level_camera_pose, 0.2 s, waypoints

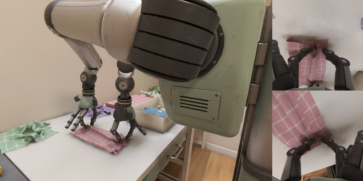R -38 326 599, 0 100 3, 85 -2 53, 18, tips 0 -18 145, 23 103 129, 0 17 146, -23 96 135. L -224 325 717, 0 100 -3, 54 3 84, 24, tips 0 22 145, 23 -102 129, 0 -20 147, -23 -103 129. Base. Camera 352, 1 19 98, 100 -5 0
R490582400500600503585498553018t500500500i500500500m500500500r500500500 L444581429500600497554503584024t500500500i500500500m500500500r500500500 B500500500

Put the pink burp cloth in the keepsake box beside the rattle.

R490579400500600504585498552018r500504496 L444579429500600497554502584025t500501500
